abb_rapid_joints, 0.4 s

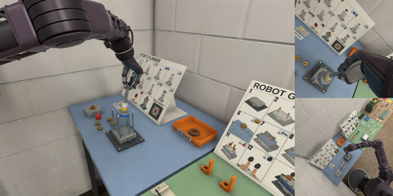R joints 113 37 -114 95 92 -68 55, 531 -126 1081, -32 -1 -95, 95 4 -32, 3, tips 12 28 104, 21 42 105, 4 45 105, -9 36 47, -18 35 43. Torso joints 723. Base. Camera 275 -691 1328, 46 77 -44, 86 -52 -1
MoveAbsJ [112.6,37.0,-114.2,95.4,91.6,-67.5,55.2], vmax, fine, tool0;
g_MoveTo 2.9;
Set_thumb [12.3,28.0,104.2];
Set_index [20.5,42.2,105.5];
Set_middle [4.4,44.8,104.8];
Set_ring [-8.8,35.9,47.0];
Set_little [-18.4,35.4,42.6];
Set_torso [723.5];
Set_base [0.0,0.0,0.0];

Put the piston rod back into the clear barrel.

MoveAbsJ [112.9,38.1,-114.6,98.3,88.8,-66.2,58.1], vmax, fine, tool0;
g_MoveTo 0.0;
Set_thumb [14.1,40.0,100.5];
Set_index [18.7,35.3,102.8];
Set_middle [4.5,39.5,101.7];
Set_ring [-9.0,36.0,46.7];
Set_little [-18.0,35.5,42.7];
Set_base [-0.1,0.0,0.0];
